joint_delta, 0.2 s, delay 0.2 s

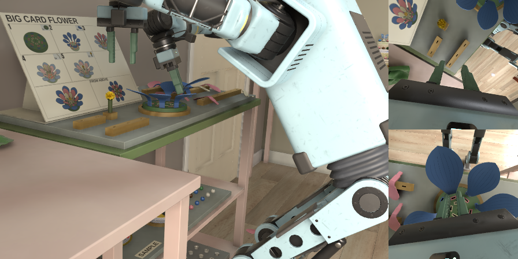R joints 123 3 -90 88 111 -99 -116, 395 33 888, -34 -14 -93, -38 93 0, 15. L joints 153 63 -103 122 -70 95 -10, 414 290 991, 0 0 -100, -93 -38 1, 40. Torso joints 344. Base. Camera -219 1121 1085, 44 -86 -25, -88 -47 5

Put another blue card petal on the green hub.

R492501495502490506500497 B500500500
